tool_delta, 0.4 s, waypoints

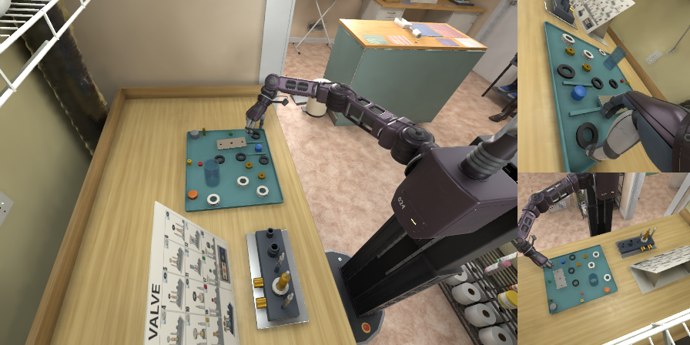R 46 680 823, -2 100 -3, -66 -4 -75, 53, tips 12 6 105, 20 72 105, 5 72 105, -8 33 55, -18 33 50. Base. Camera 723, 7 76 65, 100 -9 0

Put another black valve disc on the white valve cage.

R500496500504500500499t500500500i500500500m500500500r500500500l500500500 B500500500
